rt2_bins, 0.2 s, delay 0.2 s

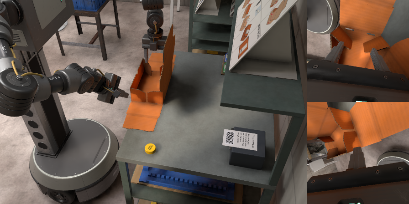R 472 -169 899, 40 54 -74, -12 -77 -63, 0. L 538 84 903, -1 -7 -100, 100 3 -1, 72. Base. Camera 858 -1053 1725, -21 71 -67, 97 25 -4

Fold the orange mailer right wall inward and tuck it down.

0 123 114 109 123 85 157 254 128 128 128 128 128 128 87 128 128 128
